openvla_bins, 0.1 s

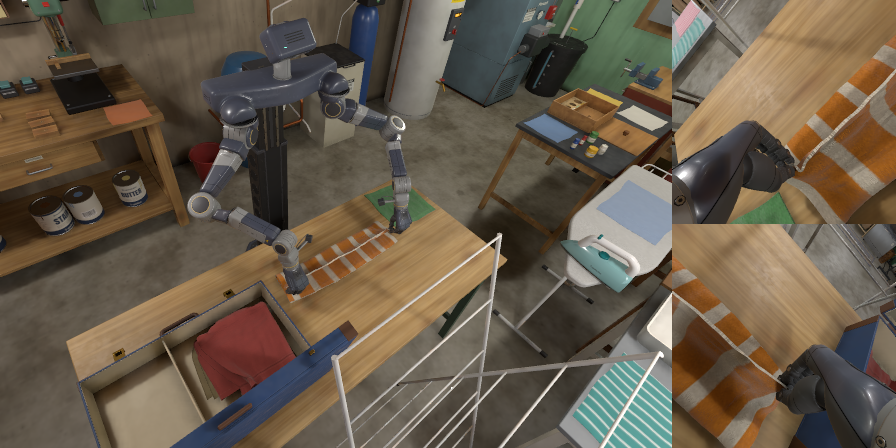R -157 232 1368, -34 44 83, 64 76 -14, 0, tips 12 41 124, 22 49 125, 1 51 126, -13 47 122, -28 49 109. L 251 24 1608, -26 40 88, -44 -86 26, 0, tips 15 -39 124, 22 -52 126, 5 -49 127, -13 -47 122, -27 -49 109. Base. Camera 1235, 9 -68 -73

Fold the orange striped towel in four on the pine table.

130 132 129 130 128 129 0 128 128 128 128 128 128 128 128 128 128 128 128 128 128 128 129 132 129 131 127 129 0 128 128 128 128 128 128 128 128 128 128 128 128 128 128 128 128 128 128
